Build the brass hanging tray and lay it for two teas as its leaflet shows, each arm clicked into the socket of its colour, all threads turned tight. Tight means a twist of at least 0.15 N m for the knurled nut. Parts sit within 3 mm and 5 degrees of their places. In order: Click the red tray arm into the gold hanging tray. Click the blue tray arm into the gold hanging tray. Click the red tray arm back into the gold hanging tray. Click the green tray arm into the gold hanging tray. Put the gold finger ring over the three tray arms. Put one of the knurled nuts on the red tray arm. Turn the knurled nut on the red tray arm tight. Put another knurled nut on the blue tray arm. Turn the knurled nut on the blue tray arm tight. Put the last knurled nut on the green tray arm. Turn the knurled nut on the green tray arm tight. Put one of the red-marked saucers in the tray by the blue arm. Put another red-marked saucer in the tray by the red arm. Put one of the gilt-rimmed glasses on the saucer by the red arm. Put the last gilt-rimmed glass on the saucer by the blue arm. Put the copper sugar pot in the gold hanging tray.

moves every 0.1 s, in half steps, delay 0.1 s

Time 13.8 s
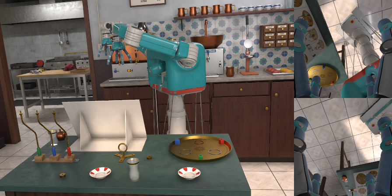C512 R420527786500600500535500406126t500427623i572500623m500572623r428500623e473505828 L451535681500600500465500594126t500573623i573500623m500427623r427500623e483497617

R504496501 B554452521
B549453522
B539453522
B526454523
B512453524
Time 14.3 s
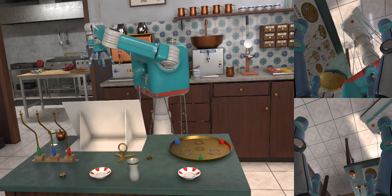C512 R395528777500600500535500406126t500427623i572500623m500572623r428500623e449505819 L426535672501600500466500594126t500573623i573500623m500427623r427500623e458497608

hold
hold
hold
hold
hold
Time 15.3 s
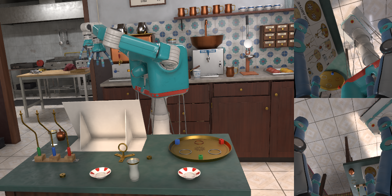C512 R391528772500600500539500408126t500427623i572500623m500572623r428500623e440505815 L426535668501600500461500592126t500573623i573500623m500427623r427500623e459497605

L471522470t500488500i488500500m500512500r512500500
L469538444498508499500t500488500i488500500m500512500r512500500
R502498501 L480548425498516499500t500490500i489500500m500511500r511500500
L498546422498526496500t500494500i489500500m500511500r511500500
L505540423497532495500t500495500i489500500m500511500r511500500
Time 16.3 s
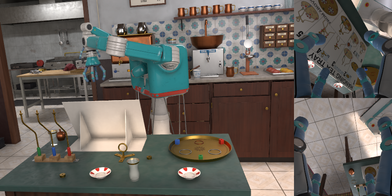C512 R391528772500600500539500408126t500427623i572500623m500572623r428500623e440506815 L423553636505600493502507600079t500550624i542500624m500458624r458500624e464507583

L517514441494538495500t500491500i488500500m500512500r512500500e525504461
L518510442493538496500t500489500i494500500m500506500r506500500e530486465
L521504444493538496500t500488500i494500500m500506500r506500500e533482465
L523500446494538498500t500490499i498500499m500502499r502500499
L524500444493538499500t500491497i484500495m500516495r516500495
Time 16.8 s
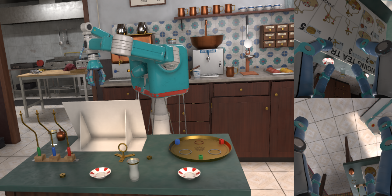C512 R391527772500600500539500408126t500427623i572500623m500572623r428500623e440506815 L428556620505599486537511592050t500534624i530500624m500470624r470500624e471506573

L522496443493538499500t500496500i498500500m500502500r502500500
L523492446491536498500t500492498i488500496m500512496r512500496
L524490447491536498500t500482494i479500490m500521490r521500490
L524490447492538501500t500501500i505500501m500495501r495500501
L524488447493538502500t500506502
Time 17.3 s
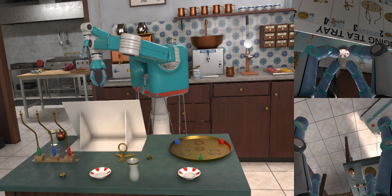C512 R391528772500600500539500408126t500427623i572500623m500572623r428500623e440505815 L434555605500597478567516573016t500518619i512500617m500488617r488500617e481506563

L524488447493538502500t500510504
L523488446492538501500
L523488446492538501500i503500501m500497501r497500501
L521490442493538502500
L518494439493538502500e567496471
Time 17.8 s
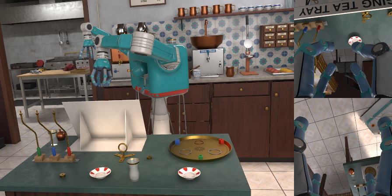C512 R391528772500600500539500408126t500427623i572500623m500572623r428500623e440505815 L440553590490596473587522544041t500528623i527500623m500473623r473500623e495505554

L509500437493538505500
L499510439493538505500
L486528449493536505500
L471544460493536505500
L458554472495538506500
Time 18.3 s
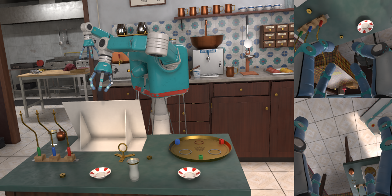C512 R391527772500600500539500408126t500427623i572500623m500572623r428500623e440505815 L439557574477593473596527510042t500528623i528500623m500472623r473500623e511507548

L452562483496536505500
L445572490496528505500
L439578495496520505500
L435582499497512503500
L435586502
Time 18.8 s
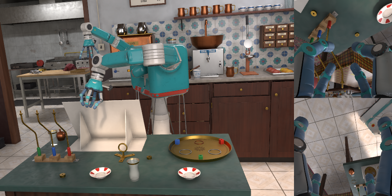C512 R391527772500600500539500408126t500427623i572500623m500572623r428500623e440505815 L424576570467592477594530484042t500528623i528500623m500472623r472500623e506517547

L436588504502500501500
L438588505
L439590506
L444590504
L455580504
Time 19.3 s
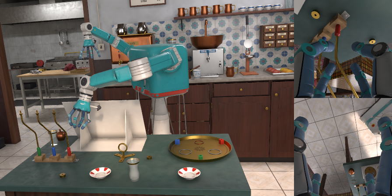C512 R391528772500600500539500408126t500427623i572500623m500572623r428500623e440505815 L407602571467592478594529483042t500528623i528500623m500472623r472500623e491532554

L470568501
L486550498
L497534495
L501514496
hold
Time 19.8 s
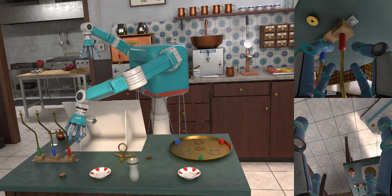C512 R391528772500600500539500408126t500427623i572500623m500572623r428500623e440505815 L401617571467592478594530483042t500528623i528500623m500472623r472500623e484542560

hold
hold
hold
hold
L502496501
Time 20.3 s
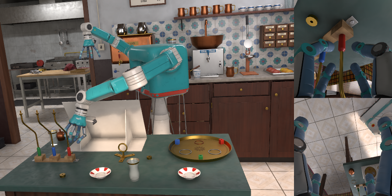C512 R391528772500600500539500408126t500427623i572500623m500572623r428500623e440505815 L401617571467592478594530483042t500528623i528500623m500472623r472500623e484543560

L503494500
hold
L502496501
hold
L500500500
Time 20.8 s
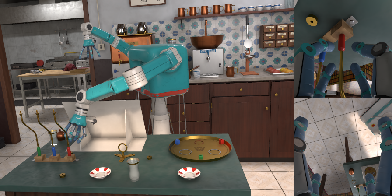C512 R391528772500600500539500408126t500427623i572500623m500572623r428500623e440505815 L402616571467592478594530483042t500528623i528500623m500472623r472500623e484543559

L494514498
L490528497
L485538495497500500500
L482538493
L485536493
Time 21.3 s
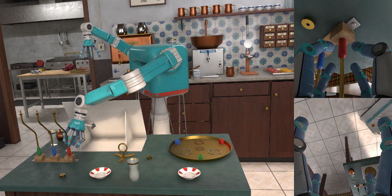C512 R391528772500600500539500408126t500427623i572500623m500572623r428500623e440505815 L399623570467591477594529483042t500528623i528500623m500472623r472500623e482546562

L488530492t500496500i496500500m500504500r504500500
L492520494t500495500i495500500m500505500r505500500
L495512496t500495500i495500500m500505500r505500500
Lt500495500i495500500m500505500r505500500
Lt500495500i495500500m500505500r505500500
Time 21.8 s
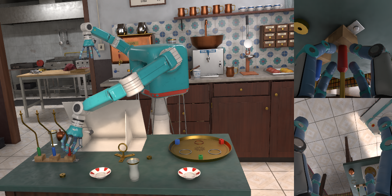C512 R391528772500600500539500408126t500427623i572500623m500572623r428500623e440505815 L396630568467591476594530483032t500523623i523500623m500477623r477500623e479551566

Lt500495500i495500500m500505500r505500500
Lt500495500i495500500m500505500r505500500
Lt500495500i495500500m500505500r505500500
Lt500495500i495500500m500505500r505500500
Lt500495500i495500500m500505500r505500500
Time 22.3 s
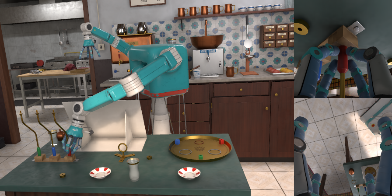C512 R391528772500600500539500408126t500427623i572500623m500572623r428500623e440505815 L396630568467591476594530483018t500515623i516500623m500484623r484500623e479551566

Lt500495500i495500500m500506500r505500500
Lt500499499i498500499m500502499r502500499
Lt500487492i481500489m500520488r519500489
L500498500503502497500t500475481i466500472m500535471r534500472
L500496500504502495500t500469473i459500458m500541457r541500458
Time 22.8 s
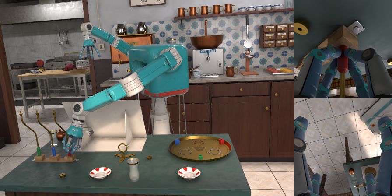C512 R391528772500600500539500408126t500427623i572500623m500572623r428500623e440505815 L396630568467592477594529483012t500512623i512500623m500487623r487500623e479551566

L500494500503500497500t500470475i461500461m500541459r540500460
L500494500t500472476r539500461
L500490500t500472477
L500482500500500500500
L501468498
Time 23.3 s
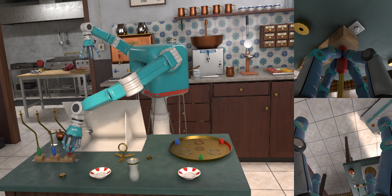C512 R391528772500600500539500408126t500427623i572500623m500572623r428500623e440505815 L396629568469593479595527483009t500510621i512500622m500487623r489500622e478550567

L503458500
L503454500
L502454501
L502468501
hold
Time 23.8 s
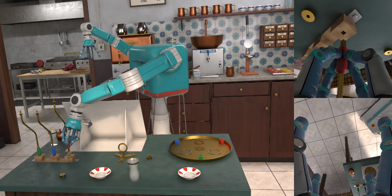C512 R391528772500600500539500408126t500427623i572500623m500572623r428500623e440505815 L396619568469593479595528483009t500510621i512500622m500487623r489500622e479545564

hold
hold
hold
B500500501
B498500507
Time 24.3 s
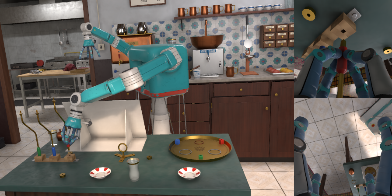C512 R391528772500600500539500408126t500427623i572500623m500572623r428500623e440505815 L396619568469593479595528483009t500510621i512500622m500487623r489500622e480544563

B495500520
B493500533
R506496500 L506494500t500473478i461499461m500541458r538499462 B490501544
B487502555
R500498497 L501498498 B486503566
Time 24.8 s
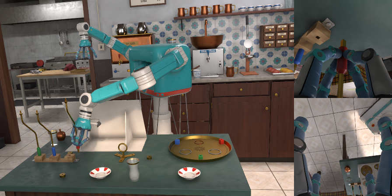C512 R385527761500600500549500413126t500427623i572500623m500572623r428500623e431505810 L413619559472593475596527493009t500510621i511500622m500487623r489500622e493544563

L503498500 B485505573
R498498499 B484506578
L502496501 B484508583
B485510585
B486512583
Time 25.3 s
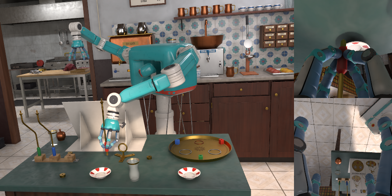C512 R378527737500600500567500426126t500427623i572500623m500572623r428500623e412506795 L451619546478593470595528515009t500510621i511500622m500487623r489500622e527544568

B488513577
B490515565
B493517547
R500498503 B496519529
R500498503 L497498500 B498520516
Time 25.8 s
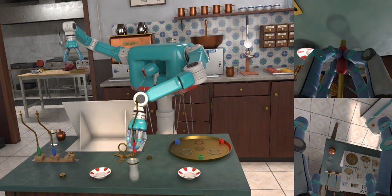C512 R375527714500600500579500439126t500427623i572500623m500572623r428500623e397506776 L481619539484593466591528532009t500510621i511500622m500487623r489500622e555544576

B500521512
B501521518
L503496500t500473479i461499461m500541457r538499462 B502523522
Li461499461r538499462 B503524529
Li461499461r538499462 B505525536
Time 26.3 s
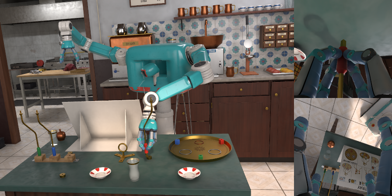C512 R373527698500600500585500447126t500427623i572500623m500572623r428500623e389506764 L495619535487593465587528541009t500510621i511500622m500487623r489500622e564544579

Li461499461r538499462 B506526540
R501498498 L503498500i461499461r538499462 B507528543
Li461499461r538499462 B508530546
Li461499461r538499462 B508532550
R501498498 L501498498i461499461r538498462 B509534554
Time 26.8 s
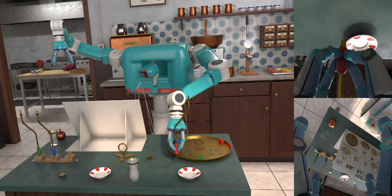C512 R372527660500600500595500468126t500427623i572500623m500572623r428500623e374506729 L529619529495593463576528559009t500510621i511500622m500487623r489500622e585544587

Li461498461r538498462 B509536558
Li461498461r538498462 B509538561
Li461498461r538498462 B510541561
Li461498460r538498462 B510544560
Li461498460r538498462 B510546559
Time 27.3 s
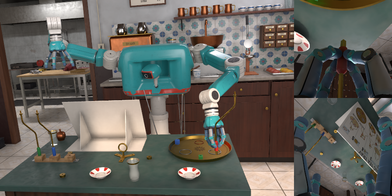C512 R385527611500600500600500497126t500427623i572500623m500572623r428500623e366506679 L572619532506593463555528579009t500510621i511500622m500487623r489500622e609544603

Li461498460r538498462 B510549557
L502496501i461498460m500541456r538498462 B512552553
Li461498460r538498462 B513554548
Li461498460r538498462 B515556544
Li461498460r538498462 B515557538
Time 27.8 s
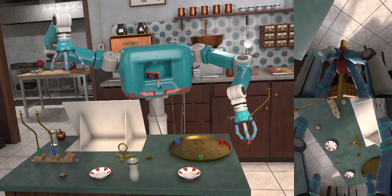C512 R408527572500600500597500524126t500427623i572500623m500572623r428500623e372506631 L611619547516593466531528591009t500510621i511500622m500487623r489500622e627544626

Li461498460r538498462 B514558531
R500498503 Li461498460r538498462 B513560523
R499496504 L497496500i461498460r538498462 B512561514
Li461498460r538498462 B510563506
Lt500474480i461498460r538498462 B507564497
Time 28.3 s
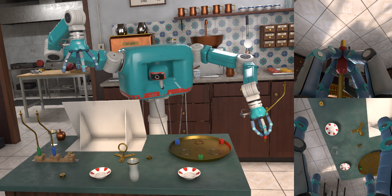C512 R428527550500600500592500540126t500427623i572500623m500572623r428500623e383506600 L632619558522593469516528595009t500510621i511500622m500487623r489500622e635544641

Li461498460r538498462 B505564488
R494496508 L495492503i461498460r538498462
Li461498460r538498462
Li461498460r538498462
R503498500 Li461498460r538498462
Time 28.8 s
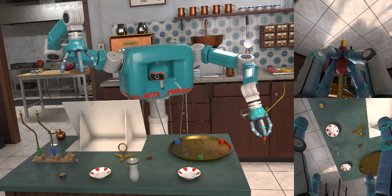C512 R425527552500600500593500538126t500427623i572500623m500572623r428500623e383505602 L629619554521593469519528594009t500510621i511500622m500487623r489500622e635544638

Li461498460r538498462
Li461498460m500541455r538498462
Li461498460r538498462
Li461498460r538498462
Li461498460r538498462
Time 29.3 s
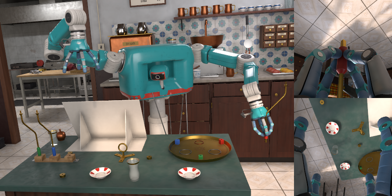C512 R428527550500600500592500540126t500427623i572500623m500572623r428500623e384506598 L632619557522593469516528595009t500510621i511500622m500487622r489500622e635544640

Li461498460r538498462 B500500500
Li461498460r538498462e500488497
R500498503 L505496507i461498460r538498462e499470489
R495494509 L484492497t500474481i461498460r538498463e492460482
R493500502 Li461498460r538498463e488460477
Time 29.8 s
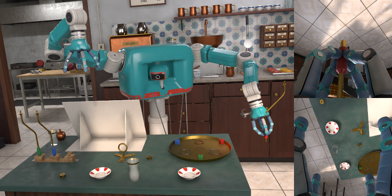C512 R428527550500600500592500540126t500427623i572500623m500572623r428500623e384506598 L632619558522593469516528595009t500510621i511500622m500487622r489500622e635541640

R497498503 Li461498460r538498463e487460478
R502494504 L503496505i461498460r538498463e489462482
R503496500 L503498505i461498460r538498463e486460483
L502498504502500501500i461498460r538498463e484466481
L500496503i461498460r538498463e480466477
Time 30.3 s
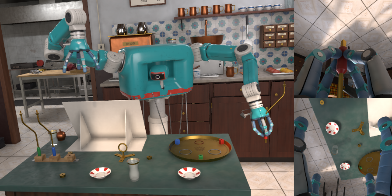C512 R428527550500600500592500540126t500427623i572500623m500572623r428500623e384505599 L632619557522593469517528595010t500510622i511500622m500487622r489500622e632530634

Li461498460r538498463e483472486
Li461498460r538498463
Li461498460r538498463
Li461498460m500541454r538498463
Li461498460r538498463
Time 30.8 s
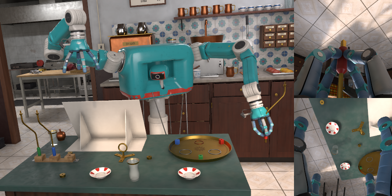C512 R428527550500600500592500540126t500427623i572500623m500572623r428500623e384505598 L632619557521593469517528595010t500510622i511500622m500487622r489500622e629525631

Li461498460r538498463
L500494506500494500500i461498460r538498463
L499488510500486500500i461498460r538497463
L494484516500476500500i461498460r538497463
L489484525500468500500i461498460r538497463
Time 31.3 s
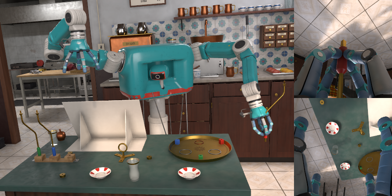C512 R428527550500600500592500540126t500427623i572500623m500572623r428500623e384505598 L632618558523593471510528596009t500510622i511500622m500487622r489500622e629524631

L487486528500464500500i461498460r538497463
L485488527500462500500i461498460r538497463
L486490525500462500500i461498460r538497463
L486492525501462498500i461498460r538497463
L486492525501460498500i461498460r538497463
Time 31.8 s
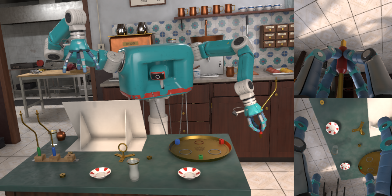C512 R428527550500600500592500540126t500427623i572500623m500572623r428500623e384505598 L628615565532593480478528593009t500510622i511500622m500487622r489500622e628520631

L486492522500460500500i461498460r538497463e487490491
L487494521502462501500i461498460r538497463e485492490
L487494521502462501500i461498460r538497463e491496495
L489494522500462500500i461498460r538497463e495502496
L489496522500462500500t500475481i461498460r538497463e492502494
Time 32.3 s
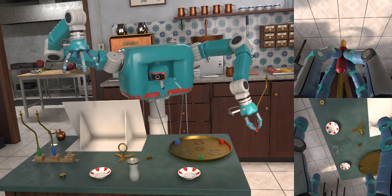C512 R428527549500600500592500540126t500427623i572500623m500572623r428500623e384506598 L625614571536593493446528579009t500510622i511500622m500487622r489500622e625518628

L490496521500462500500i461498459r538497463e491502492
L492494519500462500500i461498459r538497463e494502495
L493496520500462500500i461497459r538497463e494502495
L495498522500462500500i461497459r538497463
L493496520500462500500i461497459r538497463
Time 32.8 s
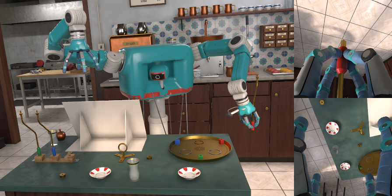C512 R428527550500600500592500540126t500427623i572500623m500572623r428500623e384506598 L623614577537593505421528555010t500510622i511500622m500487622r489500622e623518627

L493496520500462500500i461497459r538497463
L495498522500462500500i461497459m500541453r538497463
L496498520500462500500i461497459r538497463
L496498520500460500500i461497459m500541454r538497463
L494498519500462500500i461497459r538497463
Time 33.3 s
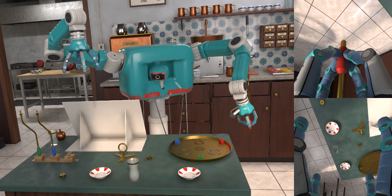C512 R428527550500600500592500540126t500427623i572500623m500572623r428500623e384506598 L622614582533593517407528524009t500510622i511500622m500487622r489500622e623519627

L493498520500462500500i461497459r538497463
L492500519500462500500t500475482i461497460r538497464
L490500518500462500500i461497460r538497464
L489498517500462500500i461497460r538497464
L491498513500470500500i461497460r538497464
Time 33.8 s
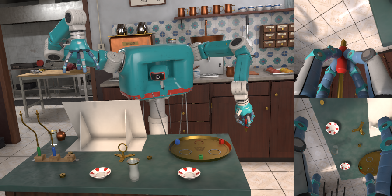C512 R428527550500600500592500540126t500427623i572500623m500572623r428500623e384506598 L619615587524593528405528490010t500510622i511500622m500487622r489500622e624520628

Li461497460r538497464
L500496503500496500500i461497460r538497464
Li461497460r538497464
Li461497460r538497464
L495498503500492500500i461497459r538497464
